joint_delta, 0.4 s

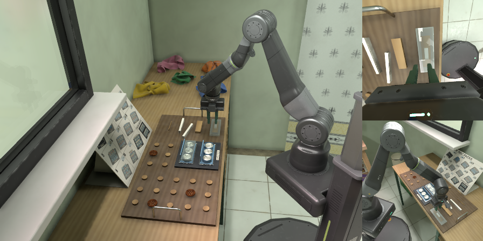R joints -32 42 92 1 46 67, 498 196 76, 0 1 -100, -58 -82 0, 24. Torso joints 434. Base. Camera -664 884 938, 77 -35 -53, -44 -90 -5

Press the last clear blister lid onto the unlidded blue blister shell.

R535518499496483467500 B500500500
